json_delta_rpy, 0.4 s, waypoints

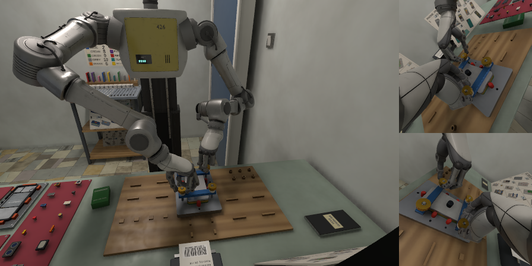R 576 83 81, 0 -2 -100, 11 99 -2, 22, tips 15 31 133, 26 69 135, 7 69 134, -11 44 67. L 465 187 81, 0 0 -100, -88 47 0, 21, tips 15 -31 133, 26 -68 134, 7 -69 134, -11 -44 69. Base. Camera 1088 64 544, -88 14 -45, 15 99 1

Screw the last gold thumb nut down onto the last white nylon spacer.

{"right": {"position": {"x": -1.7, "y": 2.3, "z": 0.0}, "rotation": {"roll": 0.8, "pitch": -0.3, "yaw": -38.7}, "grip": 0.07, "thumb": {"thumb_x": 1.0, "thumb_y": 18.7, "thumb_z": -6.1}, "index": {"index_x": -1.3, "index_y": -10.3, "index_z": -3.3}, "middle": {"middle_x": -0.1, "middle_y": -5.4, "middle_z": -2.0}, "ring": {"ring_x": 0.0, "ring_y": 1.3, "ring_z": -5.1}}, "left": {"position": {"x": 1.7, "y": -2.3, "z": 0.0}, "rotation": {"roll": -0.2, "pitch": -0.1, "yaw": -38.6}, "grip": 0.06, "thumb": {"thumb_x": 1.7, "thumb_y": -20.2, "thumb_z": -6.2}, "index": {"index_x": -1.0, "index_y": 8.6, "index_z": -2.3}, "middle": {"middle_x": -1.1, "middle_y": 8.4, "middle_z": -3.5}, "ring": {"ring_x": 0.0, "ring_y": 0.0, "ring_z": -3.8}}, "base": {"forward": 0.7, "left": -0.1, "turn_left": 0.0}}
